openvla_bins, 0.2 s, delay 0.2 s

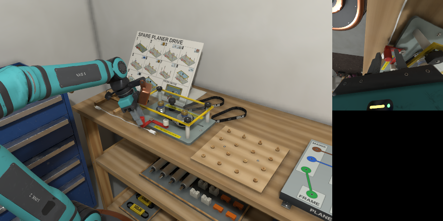R -102 35 1046, 41 81 43, 13 -51 85, 36. Camera 612, -5 -86 -51

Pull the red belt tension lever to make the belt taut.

128 128 128 129 129 127 0
